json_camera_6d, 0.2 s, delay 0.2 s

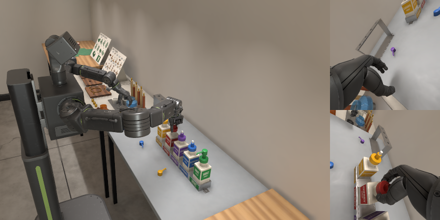R 42 94 1302, -4 90 44, 27 -41 87, 32, tips 13 17 104, 20 59 105, 5 62 105, -8 34 52, -17 33 47. L -268 -38 1677, -4 89 45, -100 -5 1, 45, tips 12 -11 104, 20 -68 105, 5 -68 106, -8 -34 55, -18 -33 50. Base. Camera 829, 4 -89 -45
{"right": {"position": [0.042, 0.094, 1.302], "rotation": [-0.963, -0.148, 0.223, 0.265, -0.413, 0.871], "gripper": 0.032, "thumb": [0.013, 0.017, 0.104], "index": [0.020, 0.059, 0.105], "middle": [0.005, 0.062, 0.105], "ring": [-0.008, 0.034, 0.052], "little": [-0.017, 0.033, 0.047]}, "left": {"position": [-0.268, -0.038, 1.677], "rotation": [-0.032, 0.452, -0.892, -0.999, -0.050, 0.010], "gripper": 0.045, "thumb": [0.012, -0.011, 0.104], "index": [0.020, -0.068, 0.105], "middle": [0.005, -0.068, 0.106], "ring": [-0.008, -0.034, 0.055], "little": [-0.018, -0.033, 0.050]}, "base": [0.000, 0.000, 0.000]}

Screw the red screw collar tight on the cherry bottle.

{"right": {"position": [0.042, 0.095, 1.301], "rotation": [-0.355, -0.436, 0.827, 0.934, -0.124, 0.336], "gripper": 0.017, "thumb": [0.014, 0.030, 0.101], "index": [0.019, 0.055, 0.104], "middle": [0.005, 0.054, 0.103], "ring": [-0.008, 0.034, 0.050], "little": [-0.017, 0.033, 0.045]}, "left": {"position": [-0.268, -0.038, 1.677], "rotation": [-0.031, 0.452, -0.892, -0.999, -0.050, 0.010], "gripper": 0.045, "thumb": [0.012, -0.010, 0.104], "index": [0.020, -0.068, 0.105], "middle": [0.005, -0.068, 0.106], "ring": [-0.008, -0.034, 0.055], "little": [-0.018, -0.033, 0.050]}, "base": [0.000, 0.000, 0.000]}
